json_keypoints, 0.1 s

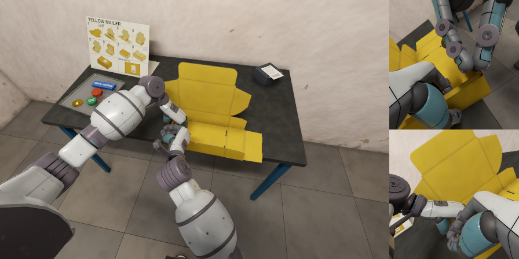R 521 216 909, 49 73 -47, 80 -59 -8, 0, tips 21 50 153, 30 65 154, 6 63 154. L 607 216 807, 1 18 -98, 3 98 18, 4, tips 23 -47 151, 30 -72 153, 6 -72 151. Base. Head 11 54. Camera 125 14 1518, 57 12 -81, 20 -98 0
{"right": {"points": [461.9, 127.8, 965.8, 512.6, 221.8, 910.2, 528.7, 210.1, 908.5], "thumb": [21.0, 49.9, 152.5], "index": [29.9, 64.9, 154.4], "middle": [5.8, 62.7, 153.9]}, "left": {"points": [606.0, 194.5, 924.7, 607.5, 227.6, 808.8, 606.9, 204.2, 804.5], "thumb": [23.3, -47.4, 151.0], "index": [30.0, -71.7, 152.8], "middle": [6.3, -71.6, 150.9]}, "base": [0.0, 0.0, 0.000], "head": [0.200, 0.950]}

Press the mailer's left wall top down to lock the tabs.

{"right": {"points": [483.3, 128.0, 955.7, 533.9, 222.1, 900.2, 550.1, 210.3, 898.6], "thumb": [21.2, 52.3, 151.7], "index": [29.5, 62.6, 153.5], "middle": [5.8, 62.9, 154.0]}, "left": {"points": [605.3, 194.1, 921.1, 606.7, 225.7, 804.9, 606.2, 206.0, 801.3], "thumb": [25.9, -73.6, 139.5], "index": [29.3, -60.9, 149.6], "middle": [6.7, -63.0, 146.9]}, "base": [0.2, 0.0, 0.000]}
